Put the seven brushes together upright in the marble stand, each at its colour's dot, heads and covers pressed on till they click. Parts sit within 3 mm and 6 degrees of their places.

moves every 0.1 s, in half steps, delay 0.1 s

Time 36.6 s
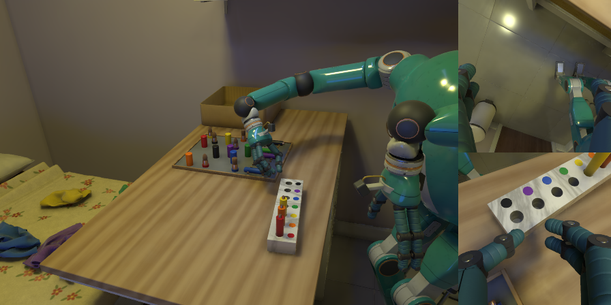C526 R529638503534576444428483433023t500479646i512520647m488519647e566589586 L572615386501600500492500600126t500575645i512426647m488426647e636549350

R509498582523486526500
R510500584522486527500
R510500584523486526500
R510502584523486526500
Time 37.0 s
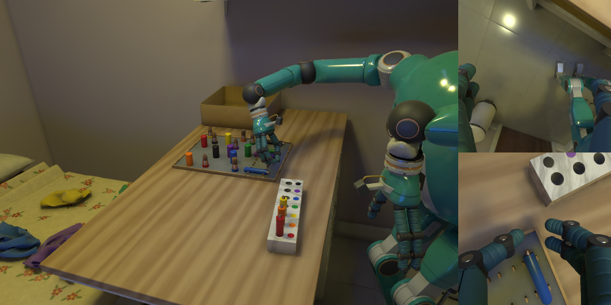C526 R531639522522589461439481423023t500479646i512520647m488519647e573581597 L572615386501600500492500600126t500575645i512426647m488426647e636549350

R511500583523486526500
R511502583523486526500e544462546
R510502584523486526500
R510502584523486526500
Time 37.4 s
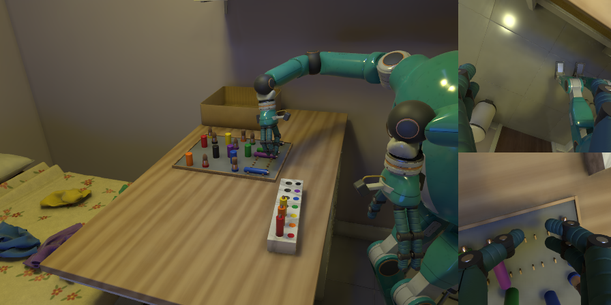C526 R532639538509597476450484415023t500479646i512520647m488519647e579576605 L572615386501600500492500600126t500575645i512426647m488426647e636549350

R510502584523486526500
R510502584523486526500
R511502578521486525500
R507502547512492515500
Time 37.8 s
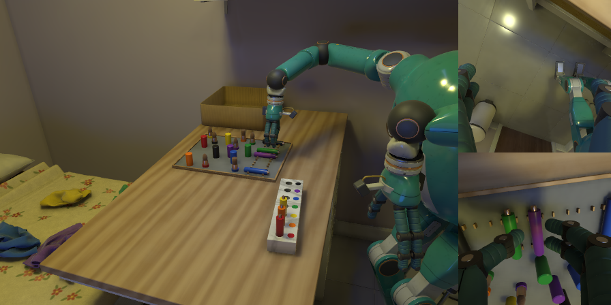C526 R534639557491599493462490408023t500479646i512520647m488519647e591569613 L572615386501600500492500600126t500575645i512426647m488426647e636549350

R502500517506498505500
hold
hold
R490528502
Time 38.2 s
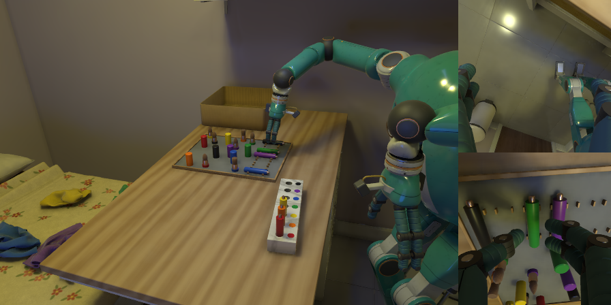C526 R535639563484599499466493406023t500479646i512520647m488519647e595567616 L572615386501600500492500600126t500575645i512426647m488426647e636549350

R479556505500502500500
R484560505
R492544503500502500500
R499524502
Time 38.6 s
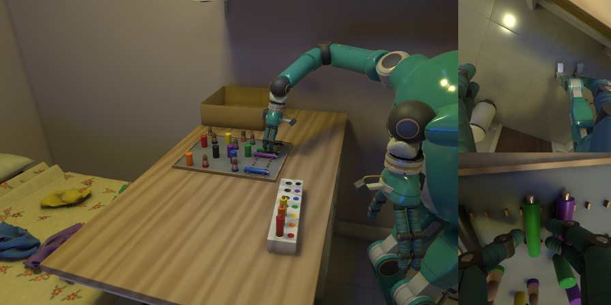C526 R532648564484599499465493406023t500479646i512520647m488519647e593572615 L572615386501600500492500600126t500575645i512426647m488426647e636549350

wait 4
R500502500
hold
hold
hold
R500504500
hold
Ri500502500
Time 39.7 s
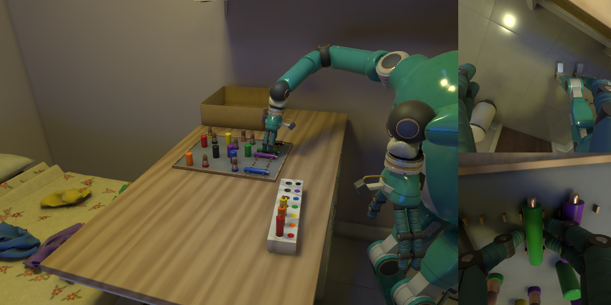C526 R532651564484599499465493407023t500479645i512519646m488519647e592573615 L572615386501600500492500600126t500575645i512426647m488426647e636549350

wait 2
R498502499t500505500i500497500m500495500
R498500499
Rt500505500i500496501m500495500
R498496499498500499500t500500499i500496501m500500499
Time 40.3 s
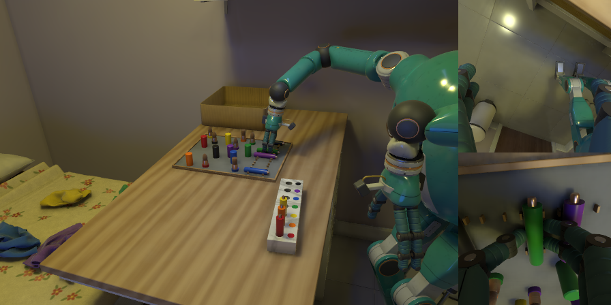C526 R532651564484599499465493407018t500482646i512517646m488517647e592573614 L572615386501600500492500600126t500575645i512426647m488426647e636549350

R499470497489506490500t500505498i500497499m500496499
R497444492479512480500t500511496i500494497m500492497
R497442471475512475500t500515494i500491495m500489496e485484490
R497454449476512474500i500491496
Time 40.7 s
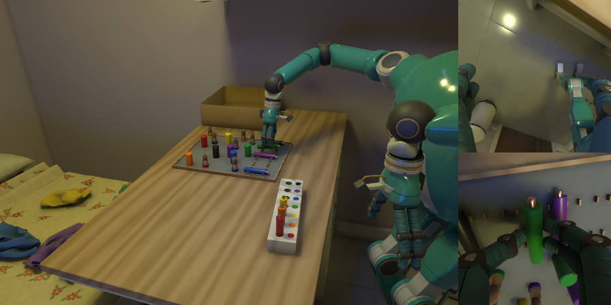C526 R532643561496599487458487410015t500484645i512516646m488515646e591570614 L572615386501600500492500600126t500575645i512426647m488426647e636550350

R497464433477514474500i500490496m500489496
R497472424477514474500
R497476419476512474500
R498476418476514474500
